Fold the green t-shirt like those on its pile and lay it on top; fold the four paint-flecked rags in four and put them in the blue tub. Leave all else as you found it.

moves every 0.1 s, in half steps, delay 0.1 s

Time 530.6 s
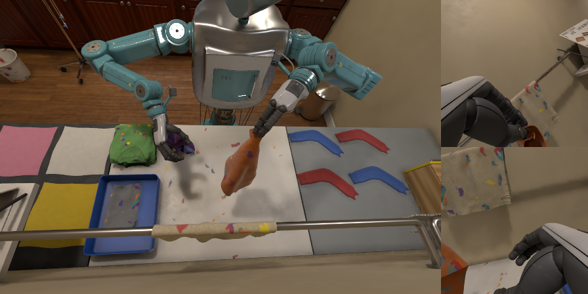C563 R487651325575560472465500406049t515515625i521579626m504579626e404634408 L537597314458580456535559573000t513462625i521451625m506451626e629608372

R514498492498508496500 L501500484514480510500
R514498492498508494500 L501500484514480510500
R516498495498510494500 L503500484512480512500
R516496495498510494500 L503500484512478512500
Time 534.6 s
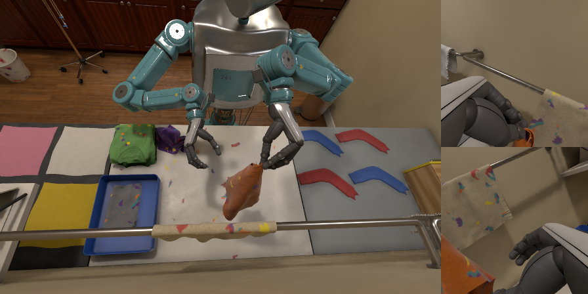C563 R510645315567538436431500428050t515514624i521579626m504579626e430654380 L540598292455561435419504559000t512460624i521454624m506452626e600604365

hold
hold
hold
hold
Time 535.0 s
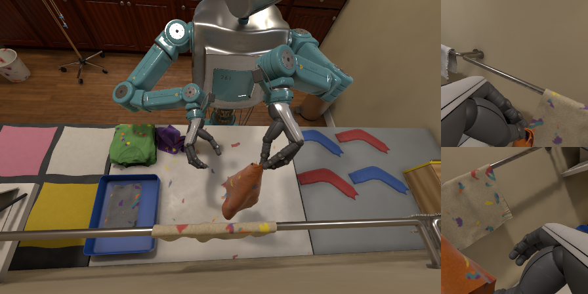C563 R510645315567538436431500428050t515514624i521579626m504579626e430654380 L540598292455561435419504559000t512460624i521454624m505452626e600604365

hold
hold
hold
hold
hold
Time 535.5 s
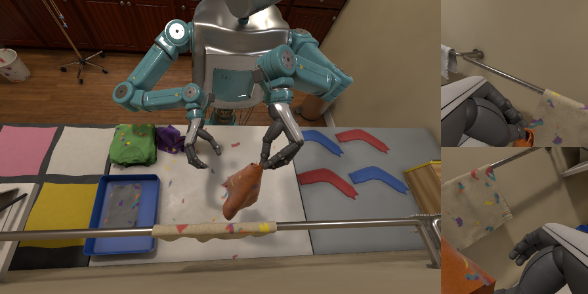C563 R510645315567538436431500428050t515514624i521579626m504579626e430654380 L540598292455561435419504559000t512460624i521454624m505452626e600604365

hold
hold
hold
hold
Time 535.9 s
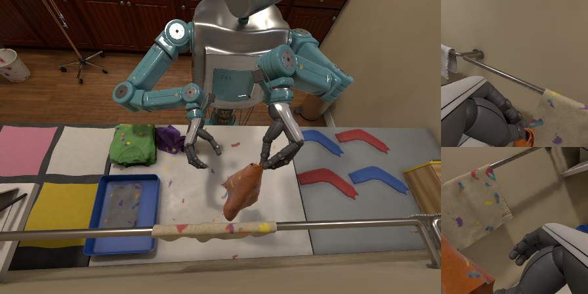C563 R510645315567538436431500428050t515514624i521579626m504579626e430654380 L540598292455561435419504559000t512460624i521454624m505452626e600604365

hold
hold
hold
hold
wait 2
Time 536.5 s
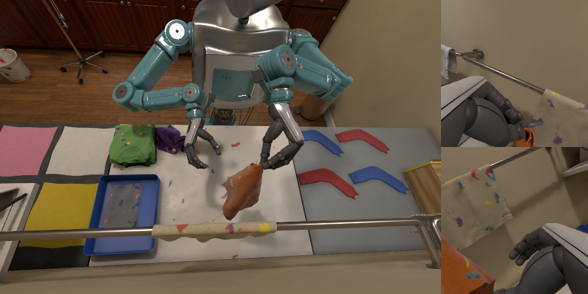C563 R510645315567538436431500428050t515514624i521579626m504579626e430654380 L540598292455561435419504559000t512460624i521454624m505452626e600604365

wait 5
R508502502t500503500i500497500m500497500 L504502500502500496500
R514504504t501508499i500495499m500497499 L510506500504500490500
R518508507t500503500i500498500 L516508501506502486500
R520508507t500508499i500495499m500496499 L518510501507502482500
R524508507500502500500t500498500i500501500m499500500 L518510503507502480500
